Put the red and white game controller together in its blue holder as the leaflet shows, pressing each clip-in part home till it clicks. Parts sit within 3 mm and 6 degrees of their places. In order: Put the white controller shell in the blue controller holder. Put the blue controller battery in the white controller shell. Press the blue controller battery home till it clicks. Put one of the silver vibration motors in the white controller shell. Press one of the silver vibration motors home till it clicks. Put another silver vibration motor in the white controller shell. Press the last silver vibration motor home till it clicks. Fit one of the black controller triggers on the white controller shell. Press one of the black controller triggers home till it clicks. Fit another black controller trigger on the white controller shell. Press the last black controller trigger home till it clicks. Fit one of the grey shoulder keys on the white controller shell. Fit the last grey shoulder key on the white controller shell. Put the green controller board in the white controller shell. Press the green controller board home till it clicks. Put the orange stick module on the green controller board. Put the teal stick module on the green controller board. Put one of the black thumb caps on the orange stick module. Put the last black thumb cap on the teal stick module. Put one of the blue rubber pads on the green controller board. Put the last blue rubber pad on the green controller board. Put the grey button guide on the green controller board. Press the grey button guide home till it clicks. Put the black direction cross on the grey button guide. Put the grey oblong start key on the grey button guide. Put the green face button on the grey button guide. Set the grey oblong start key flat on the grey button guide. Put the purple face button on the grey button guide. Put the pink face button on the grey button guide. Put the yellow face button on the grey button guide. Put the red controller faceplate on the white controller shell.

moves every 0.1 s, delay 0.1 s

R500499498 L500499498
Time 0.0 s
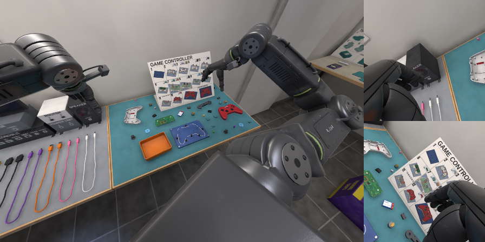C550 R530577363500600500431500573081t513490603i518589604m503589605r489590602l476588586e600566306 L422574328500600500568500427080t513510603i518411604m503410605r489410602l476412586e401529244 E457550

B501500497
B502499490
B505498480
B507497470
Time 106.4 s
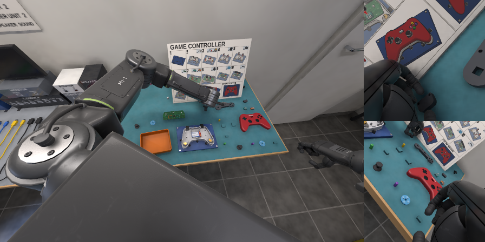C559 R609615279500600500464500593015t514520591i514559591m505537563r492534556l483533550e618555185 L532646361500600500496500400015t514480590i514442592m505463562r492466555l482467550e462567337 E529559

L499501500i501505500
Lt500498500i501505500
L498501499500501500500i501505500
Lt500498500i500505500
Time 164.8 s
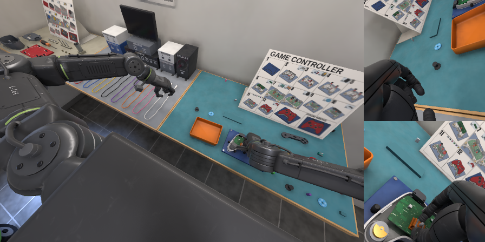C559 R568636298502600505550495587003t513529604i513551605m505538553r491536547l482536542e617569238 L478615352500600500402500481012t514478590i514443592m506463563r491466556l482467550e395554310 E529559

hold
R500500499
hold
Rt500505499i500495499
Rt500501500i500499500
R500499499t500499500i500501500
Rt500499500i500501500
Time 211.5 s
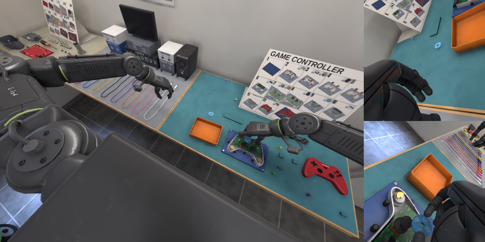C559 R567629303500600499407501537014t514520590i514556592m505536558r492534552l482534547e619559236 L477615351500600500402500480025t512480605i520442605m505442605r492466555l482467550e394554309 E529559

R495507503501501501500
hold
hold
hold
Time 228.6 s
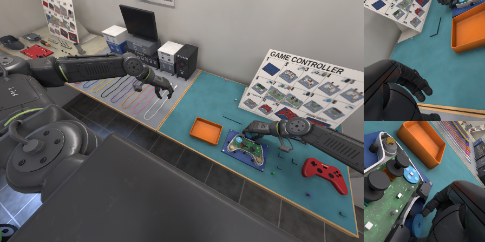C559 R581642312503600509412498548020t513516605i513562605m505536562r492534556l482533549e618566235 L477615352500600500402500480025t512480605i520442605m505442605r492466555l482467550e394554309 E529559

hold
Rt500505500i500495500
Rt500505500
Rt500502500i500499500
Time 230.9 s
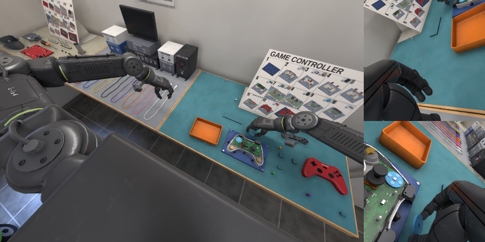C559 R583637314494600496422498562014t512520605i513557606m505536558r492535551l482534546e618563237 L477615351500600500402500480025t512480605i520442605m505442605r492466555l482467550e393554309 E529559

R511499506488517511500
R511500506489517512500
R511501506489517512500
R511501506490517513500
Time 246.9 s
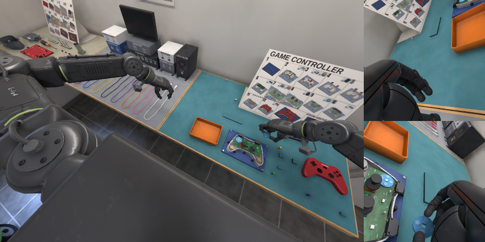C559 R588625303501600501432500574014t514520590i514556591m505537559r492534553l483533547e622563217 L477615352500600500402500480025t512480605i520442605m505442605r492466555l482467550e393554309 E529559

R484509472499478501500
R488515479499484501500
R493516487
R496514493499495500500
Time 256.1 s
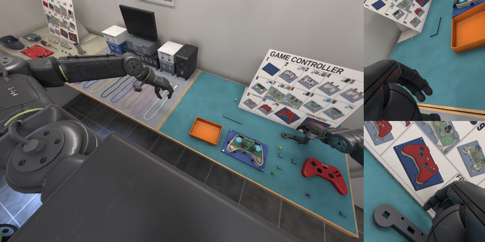C559 R637637310501600503536497593038t513504605i513574605m505536562r492534555l482533550e622565218 L477615352500600500402500480025t512480605i520442605m505442605r492466555l482467550e393554309 E529559

R500512500t500513500i500488500
R500511500t500503500i500497500
R499510500t500503500i500497500m500500498r500500499l500500499
R499507499i500497500m500500501r499500500l501500500
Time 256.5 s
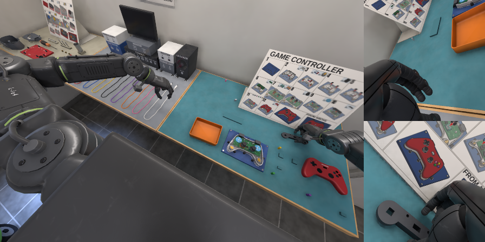C559 R637641311501600503537497593026t513513605i513567605m505536562r492534555l482533550e621567219 L477615352500600500402500480025t512480605i520442605m505442605r492466555l482467550e393554309 E529559

R499505499t500503500m500500501l500500501
Rt500504500i500495500m500500501r500500501l500500501
R500501499m500500499r501500500l500500499
Rt500501500m500500499l500500499
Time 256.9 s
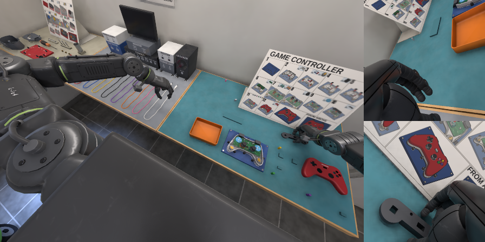C559 R637642311501600503537497593019t513517605i513561605m505536562r492534555l482533550e621568219 L477615352500600500402500480025t512480605i520442605m505442605r492466555l482467550e393554309 E529559

Rt500503500i500497500
Rt500501500i499500500m500500501r499500500l500500501
hold
Rt500502500i500498500
Rt500505500i500495500
hold
Rt500505500i500495500
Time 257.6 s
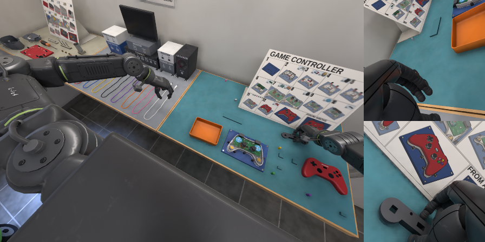C559 R637642311501600503537497593012t513522605i513557605m505536563r491534555l482533550e621568219 L477615352500600500402500480025t512480605i520442605m505442605r492466555l482467550e393554309 E529559

Rt499504500i500495500
Rt499504500i500495500
Rt500501500i500499500
Rt501505498i501495498m500500499l500500499
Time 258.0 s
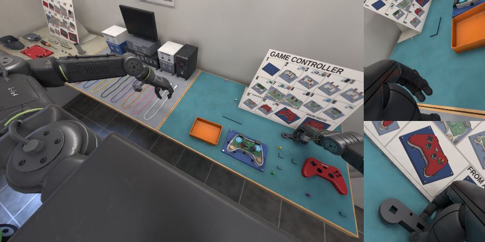C559 R637642311501600503537497593009t512524605i513554606m505536563r491534555l482533550e621568219 L477615352500600500402500480025t512480605i520442605m505442605r492466555l482467550e393554309 E529559

Rt501507498i501493498m500500497r500500497l501500498
Rt501508498i501492498
Rm500500497l501500498
Rm500500497r500500498l500500498
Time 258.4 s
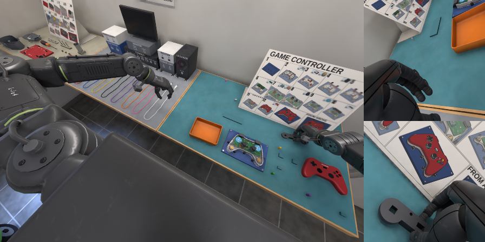C559 R637642311501600503537497593007t513525604i513553605m505537559r491534553l482533548e621568219 L477615352500600500402500480025t512480605i520442605m505442605r492466555l482467550e393554309 E529559

Rr500500498l500500498
hold
Rm500500498r500501498l500501498
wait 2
R500496499
R499490499
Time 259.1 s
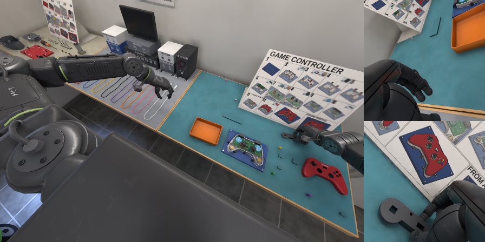C559 R637642311501600503537497593007t513525604i513553605m505537556r491535550l482534545e621568219 L477615352500600500402500480025t512480605i520442605m505442605r492466555l482467550e393554309 E529559

R496478498
R490466497
R472460495500501500500
R453460493500503500500e503485487
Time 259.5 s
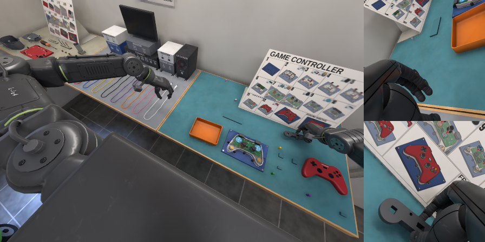C559 R632631310501600503537497593007t513525604i513553605m505537556r491535550l482534545e622565216 L477615352500600500402500480025t512480605i520442605m505442605r492466555l482467550e393554309 E529559

R433470490500504500500
R421481488500505500500m500501499r500501499
R414489487500506501500
R412492487500506501500
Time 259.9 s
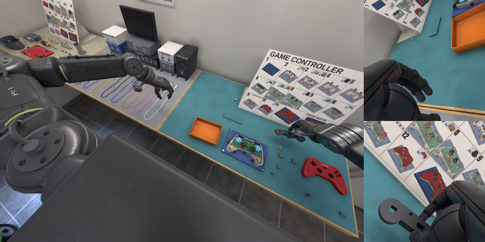C559 R611625307502600503542497591008t513525604i513553605m505537555r492535549l482534545e623563214 L477615352500600500402500480025t512480605i520442605m505442605r492466555l482467550e394554309 E529559

R415494488500505501500e496511527
R422496489500505501500e494512534
R434501490500504501500e493513534
R446505491500503501500e492510533
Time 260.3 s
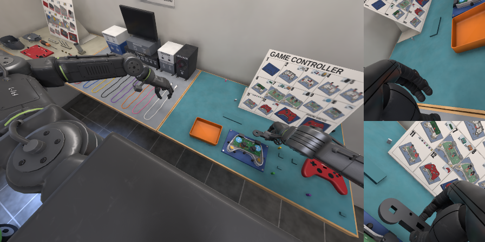C559 R585624303501600503547497588008t513525604i513553605m505538555r492535549l482534545e621567223 L477615352500600500402500480025t512480605i520442605m505442605r492466555l482467550e394554309 E529559

R464508493500502500500e494506525
R480509496e496502517
R491507497e498500509
Re499499505
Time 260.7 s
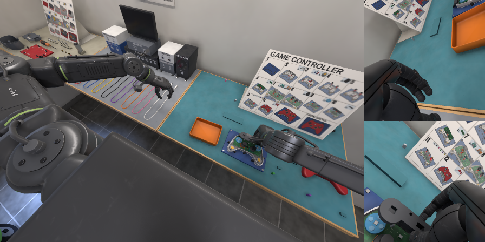C559 R576627302501600503549497587008t513525604i513553605m505538555r492535549l482534545e619569229 L477615352500600500402500480025t512480605i520442605m505442605r492466555l482467550e394554309 E529559

hold
R500500499
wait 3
R500500499
R499501498500499500500
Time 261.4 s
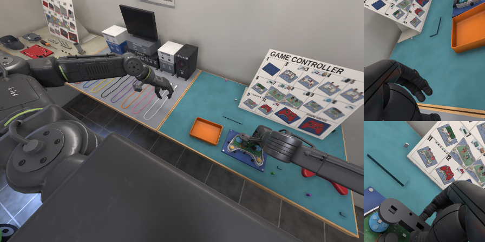C559 R575627302501600503549497587008t513525604i513553605m505538555r492535549l482534545e619568230 L477615352500600500402500480025t512480605i520442605m505442605r492466555l482467550e394554309 E529559

R499503498
R499504498
R500505498500499500500
R500506499
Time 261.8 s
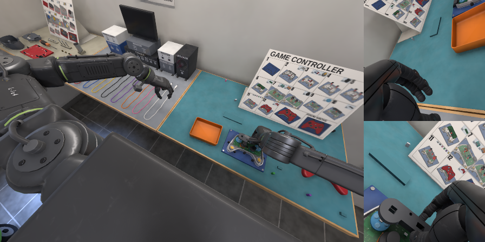C559 R575628301501600502548497588008t513525604i513553605m505538555r492535549l482534545e619569230 L477615352500600500402500480025t512480605i520442605m505442605r492466555l482467550e394554309 E529559

R500506499
R500506499
R500506498
R500506498
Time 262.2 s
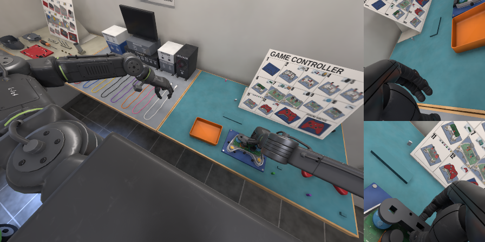C559 R575630301501600502547497588008t513525604i513553605m505538555r492535549l482534545e619570230 L477615352500600500402500480025t512480605i520442605m505442605r492466555l482467550e394554309 E529559

R500506499
R500506499
R500507499
R500507499
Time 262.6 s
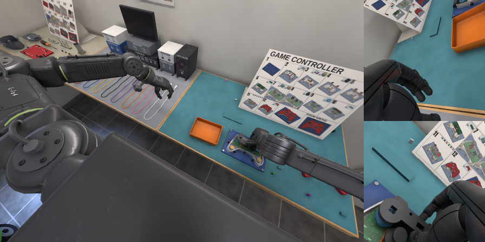C559 R575633301501600502547497588008t513525604i513553605m505538555r492535549l482534545e619571230 L477615352500600500402500480025t512480605i520442605m505442605r492466555l482467550e394554309 E529559

R500506499
R500506499
R500506499
R500506499
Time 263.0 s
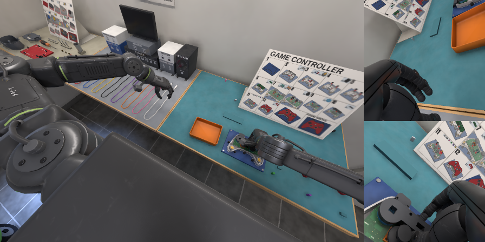C559 R575635301501600502547497588008t513525604i513553605m505538555r492535549l482534545e618572230 L477615352500600500402500480025t512480605i520442605m505442605r492466555l482467550e394554309 E529559

R500506499
hold
R500499499
hold
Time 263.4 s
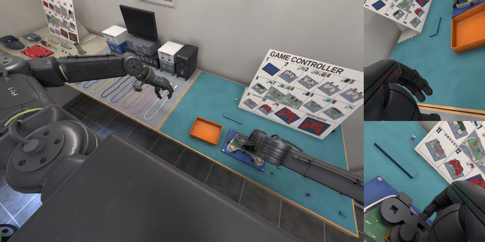C559 R575636302501600503547497588008t513525604i513553605m505538555r492535549l482534545e618573230 L477615352500600500402500480025t512480605i520442605m505442605r492466555l482467550e394554309 E529559

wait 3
R500500499
Rt501506499i501495499
Rt500502500i500498500
R500499499t500499500i500501500
Rt500499500
Rt500498500i500502500
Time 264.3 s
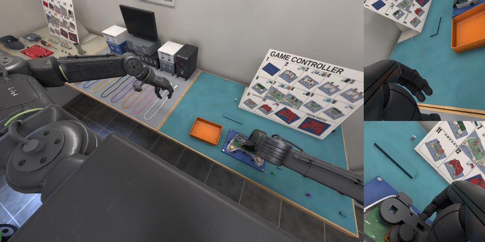C559 R575635301501600502547497588010t512522605i513553605m505538555r492535549l482534545e618573230 L477615352500600500402500480025t512480605i520442605m505442605r492466555l482467550e394554309 E529559

Rt500498500i500503500
Rt500497500i500505500
Ri499505500
Ri499504500
Ri500501500m500499503r500500502l500499502
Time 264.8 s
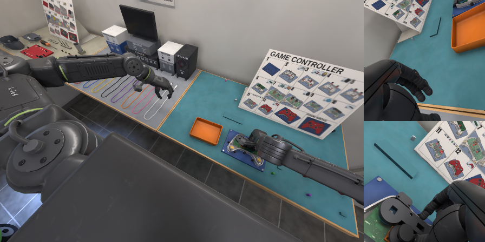C559 R575635301501600502547497588015t512520605i512558605m505538555r492535549l482534545e618573230 L477615352500600500402500480025t512480605i520442605m505442605r492466555l482467550e394554309 E529559

Rm500499504l500499503
Rm500501503r500498503l500499503
R500499498m500501503r500498503l501500503
R500496499t500501500m500500502r500499504
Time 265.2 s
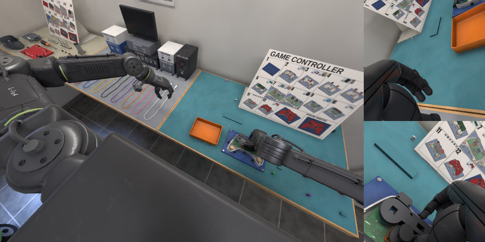C559 R575635301501600502547497588015t512520605i513559605m505537559r492534553l482533549e618573230 L477615352500600500402500480025t512480605i520442605m505442605r492466555l482467550e394554309 E529559

R500493498m500500502r500500502
R499491497m500500502r500500502l500500501
R498490494499500501500r500500501
R497493493498500501500
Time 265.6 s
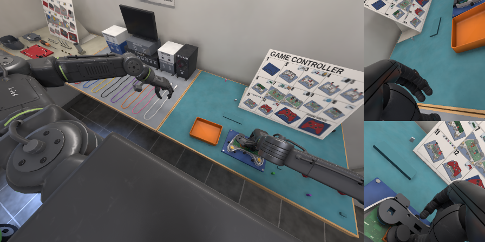C559 R575633301501600502547498588014t512521605i513559605m506537561r492534555l482533550e619572229 L477615352500600500402500480025t512480605i520442605m505442605r492466555l482467550e394554309 E529559

R497497492498500501500m500499501
R497502493
R498505495
R500506498
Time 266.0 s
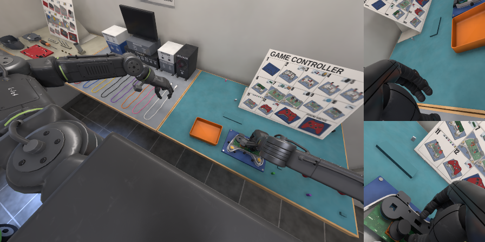C559 R574633299500600500547500588014t512521605i513558605m506536562r492534555l482533550e619572229 L477615352500600500402500480025t512480605i520442605m505442605r492466555l482467550e394554309 E529559

R500506499
hold
R500505498
R500505498499500501500
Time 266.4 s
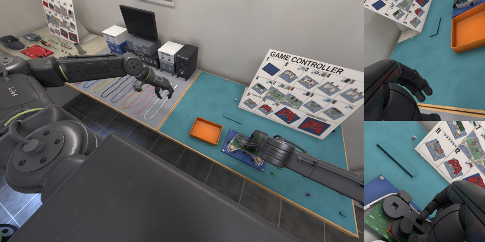C559 R574633299500600501547499588014t512521605i513558605m506536562r492534555l482533550e619572229 L477615352500600500402500480025t512480605i520442605m505442605r492466555l482467550e394554309 E529559

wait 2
Ri500500501
R500503498
R500500498
R500494498
R500484498e502488502
R500474499e504478504
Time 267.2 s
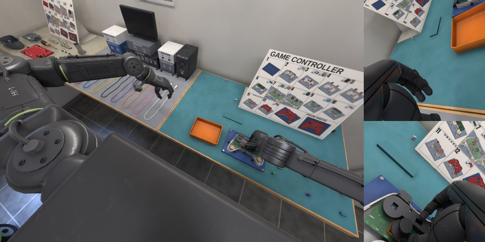C559 R574632299500600500547500588014t512521605i513558606m506536562r492534555l482533550e619571229 L477615352500600500402500480025t512480605i520442605m505442605r492466555l482467550e394554309 E529559

R500467499e504470506
R500469499e504470505
R500476499e502477504
R500486499e501485503
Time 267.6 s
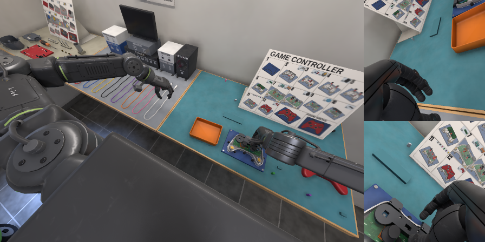C559 R574622299500600500547500588014t512521605i513558606m506536562r492534555l482533550e621562230 L477615352500600500402500480025t512480605i520442605m505442605r492466555l482467550e394554309 E529559

R500493499
hold
hold
hold
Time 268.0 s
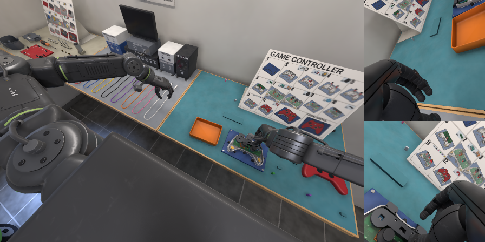C559 R574620299500600500547500588014t512521605i513558606m506536562r492534555l482533550e621560230 L477615352500600500402500480025t512480605i520442605m505442605r492466555l482467550e394554309 E529559

hold
B505495493
B515487480
B525477466
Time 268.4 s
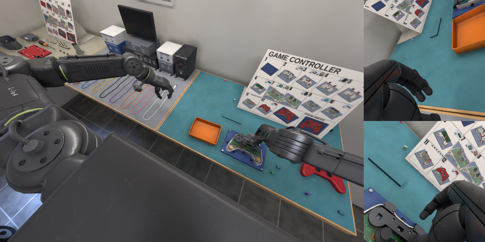C559 R575620299500600500547500588014t512521605i513558606m506536562r492534555l482533550e623560231 L478615352501600500402501480025t512480605i520442605m505442605r492466555l482467550e397554310 E529559

B533468454
B539462446
B542460443
B541461443
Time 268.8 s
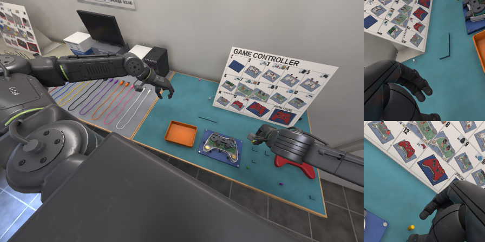C559 R574621299499600500547500588014t512521605i513558606m506536562r492534555l482533550e620560229 L477615351500600500402500481025t512480605i520442605m505442605r492466555l482467550e393554309 E529559

B537464448
B530471458
B521480471
B511490485
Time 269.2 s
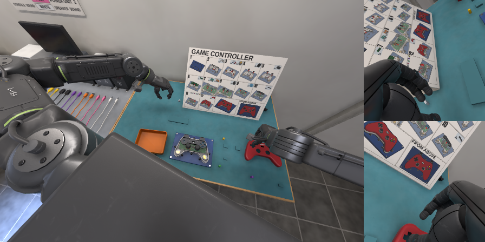C559 R573621298499600500547500588014t512521605i513558606m506536562r492534555l482533550e618560230 L476615351499600500402499480025t512480605i520442605m505442605r492466555l482467550e391554308 E529559

hold
hold
hold
hold
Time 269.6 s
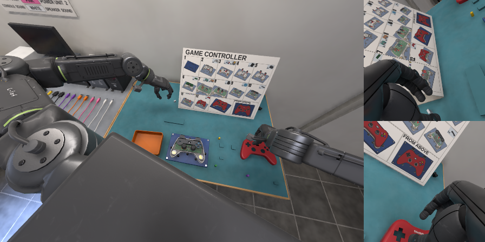C559 R574620299500600500547500588014t512521605i513558606m506536562r492534555l482533550e622560230 L477615351500600500402500480025t512480605i520442605m505442605r492466555l482467550e394554309 E529559

hold
hold
hold
hold
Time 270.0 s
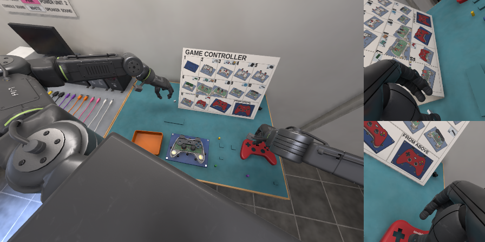C559 R574621299500600500547500588014t512521605i513558606m506536562r492534555l482533550e620560230 L477615351500600500402500480025t512480605i520442605m505442605r492466555l482467550e393554309 E529559

hold
hold
hold
R504500503501501501500t500499500
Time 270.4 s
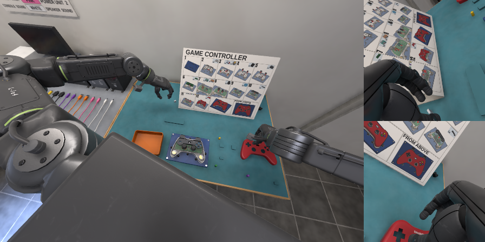C559 R574620299500600500547500588014t512521605i513558606m506536562r492534555l482533550e621560230 L477615352500600500402500480025t512480605i520442605m505442605r492466555l482467550e394554309 E529559

R509499509501502501500e500494502
R518499521502504503500e499490505
R526499532504507504500e499489507
R536499544505509506500
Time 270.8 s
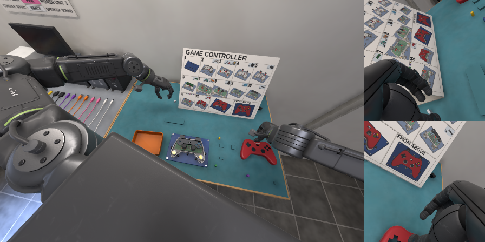C559 R578620305497600502551500586015t512520605i513558606m506536562r492534555l482533550e621558232 L477615352500600500402500480025t512480605i520442605m505442605r492466555l482467550e394554309 E529559

R543499553506511507500
R548499558508512507500
R549499560508512507500
R548499560509512506500
